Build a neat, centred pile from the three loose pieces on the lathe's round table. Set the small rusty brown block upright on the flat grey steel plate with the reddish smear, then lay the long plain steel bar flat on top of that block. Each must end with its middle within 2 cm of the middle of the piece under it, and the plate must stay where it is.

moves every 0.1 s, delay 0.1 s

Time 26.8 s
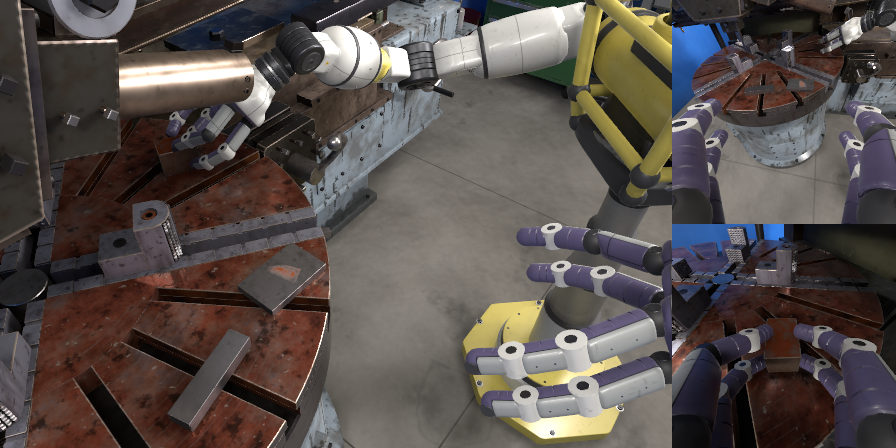C544 R413669491421550466460499592033t529470732i529529732m471538734r471457733e557676594 L553625340420547537548513587202t529617735i529383734m471383734r471617734e671691293

Rt500487501i500516501m500510500r500490500
Rt500478502i500525502m500521500r500481501
Rt500481502m500517500r500487501
R500501500t500488501i500513501m500509500r500496501
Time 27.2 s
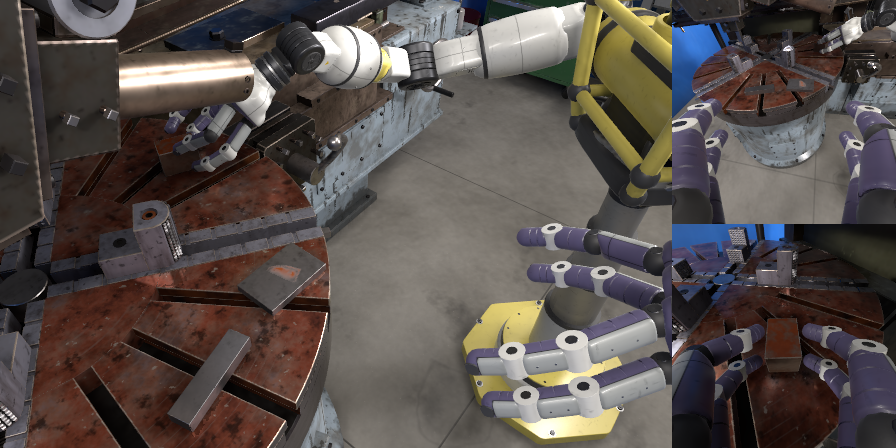C544 R413669491421550466460499592077t529448734i529551734m471556734r471442734e557676594 L553625340420547537548513587202t529617735i529383734m471383734r471617734e671691293

hold
Rt500498500r500502500
R499501500501500498500
R497500500502500495500i500501500
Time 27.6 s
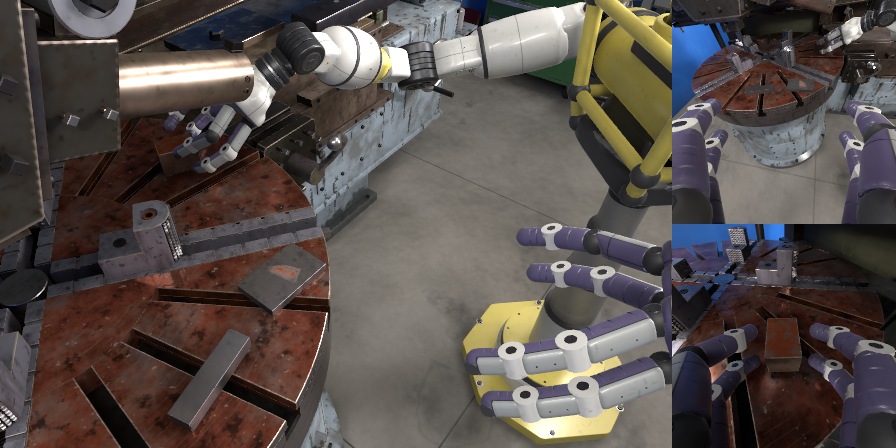C544 R413670491421551466460499592086t529444734i529556734m471557734r471443735e557676594 L553625340420547537548513587202t529617735i529383734m471383734r471617734e671691293

R496499498503500492500
R495500497504500489500
R494501496506500487500
R494501497507500486500
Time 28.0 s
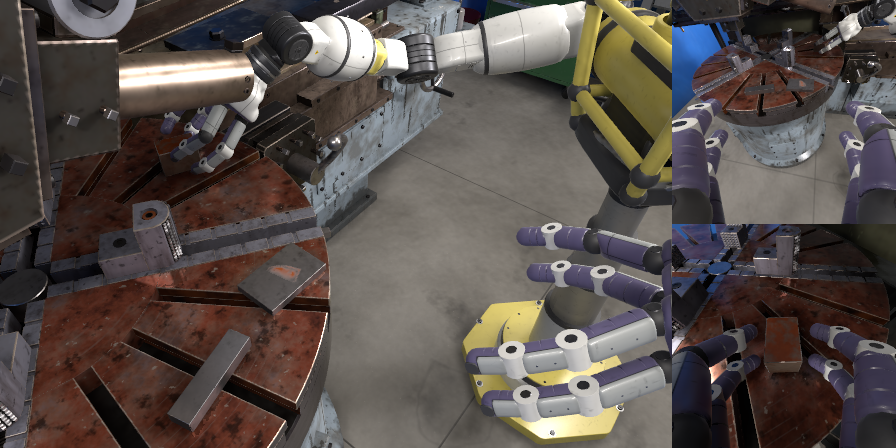C544 R411671491430564469460500591087t529444734i529556734m471557734r471443734e554663585 L553625340420547537548513587202t529617735i529383734m471383734r471617734e671690293

R495500497506500487500
R496499497505501489500
R498500498504501493500
R499500499503501496500
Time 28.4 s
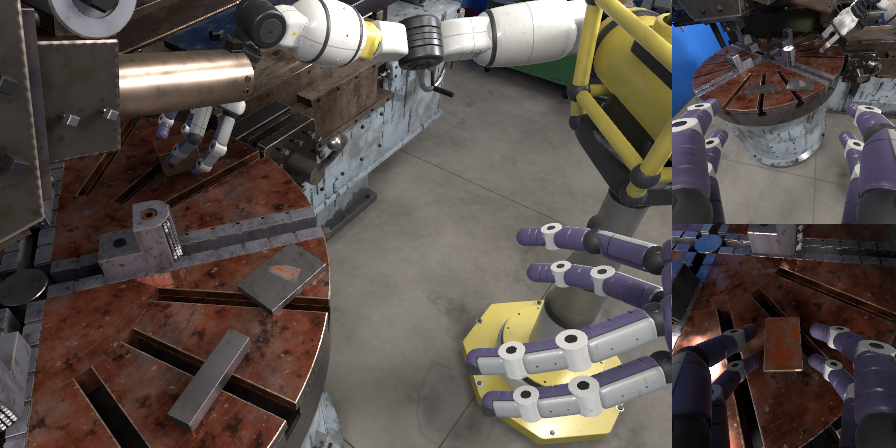C544 R410671489442576473459501591087t529444734i529556734m471557734r471443734e554646570 L553625340420547537547513587202t529617735i529383734m471383734r471617734e671690293

hold
R499500501501501500500
hold
R500499499
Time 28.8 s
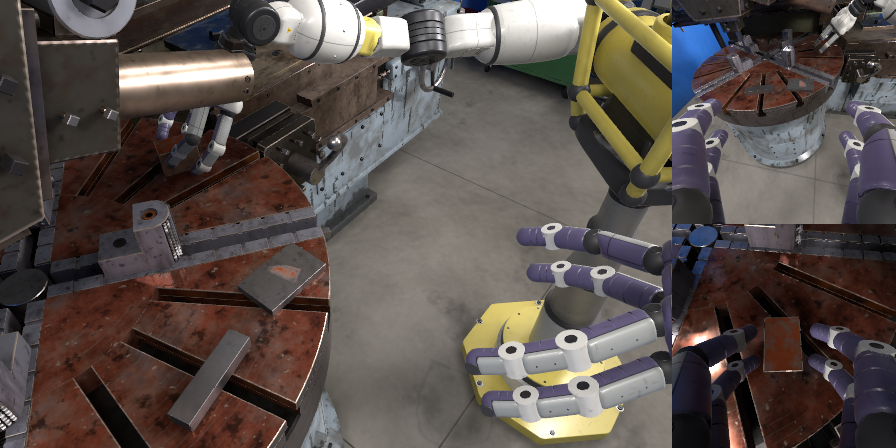C544 R409672490443578474459500591087t529444734i529556734m471557734r471443734e555643567 L553625340420547537548513587202t529617735i529383734m471383734r471617734e671691293

hold
hold
Rt500506500i500494500m500494500r500506500
Rt500512500i500488500m500488500r500512500
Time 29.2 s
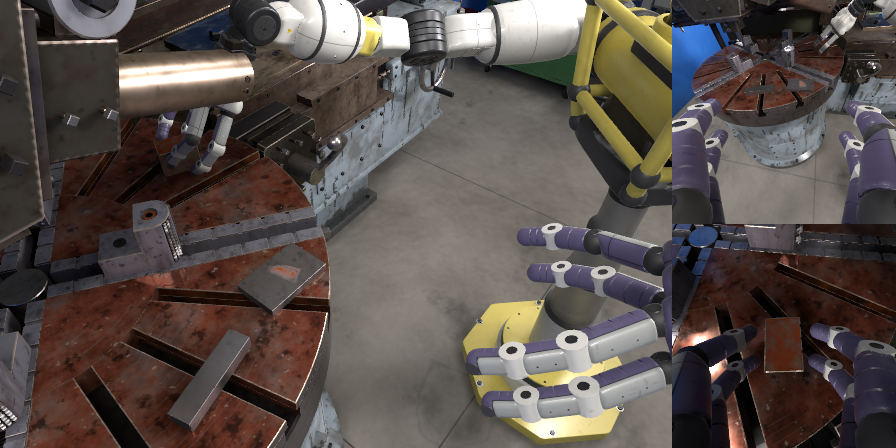C544 R409671489442578475460500591084t529445734i529555734m471556734r471444734e555643567 L553625340420547537548513587202t529617735i529383734m471383734r471617734e671691293

Rt500512500i500488500m500488500r500512500
Rt500512500i500488500m500489500r500512500
Rt500512500i500488500m500489500r500512500
Rt500507500i500488500m500489500r500512500
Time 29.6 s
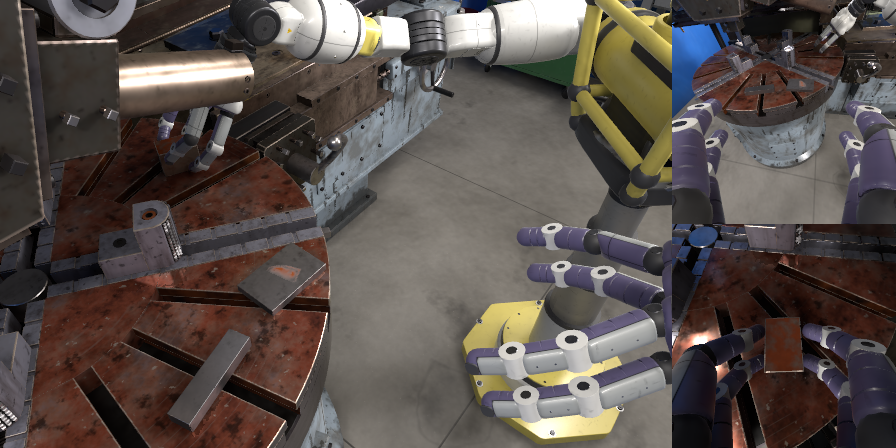C544 R410671489442578474459500591055t529460735i529540735m471542734r471460735e555644567 L553625340420547537548513587202t529617735i529383734m471383734r471617734e671691293

Rt500498500i500500499m500495501r500499500
Rt500512496i500484495m500485496r500515495
Rt500524492i500468488m500470489r500532488
Rt500534487i500457482m500458482r500546481
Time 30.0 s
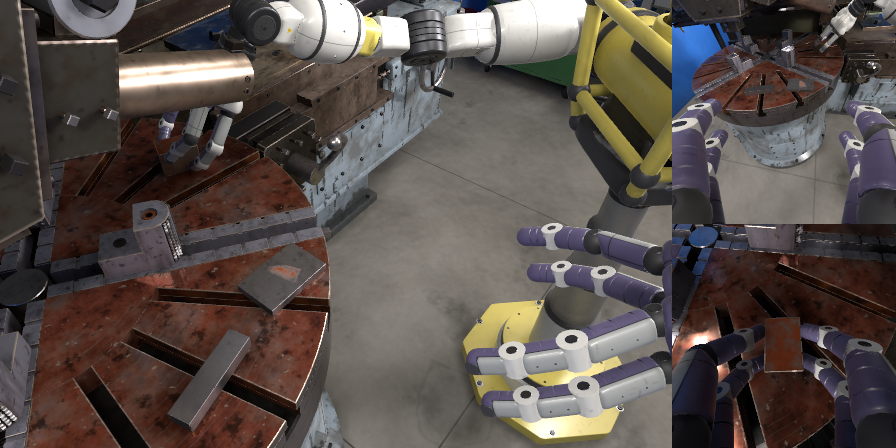C544 R409672489442578474459500591052t529460734i529538734m471539735r471461734e555643567 L553625340420547537548513587202t529617735i529383734m471383734r471617734e671691293

Rt500533488i500457483r500544482
R503495500
R506490499500499500500
R512480498
